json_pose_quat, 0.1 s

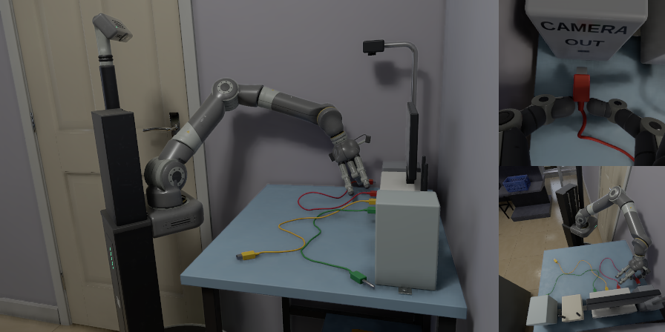R 727 -276 46, 31 -33 -89, -73 -68 0, 13, tips 0 -21 157, 30 127 155, 0 16 160, -30 126 155. Camera -352 -1401 505, 46 86 -24, 87 -48 -6
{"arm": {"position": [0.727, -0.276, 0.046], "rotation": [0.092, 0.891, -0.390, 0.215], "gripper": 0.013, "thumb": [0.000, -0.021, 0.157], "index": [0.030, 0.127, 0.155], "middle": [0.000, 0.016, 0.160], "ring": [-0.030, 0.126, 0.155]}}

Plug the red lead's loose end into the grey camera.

{"arm": {"position": [0.726, -0.277, 0.045], "rotation": [0.092, 0.890, -0.391, 0.216], "gripper": 0.000, "thumb": [0.000, -0.014, 0.154], "index": [0.030, 0.126, 0.156], "middle": [0.000, 0.006, 0.155], "ring": [-0.030, 0.126, 0.156]}}
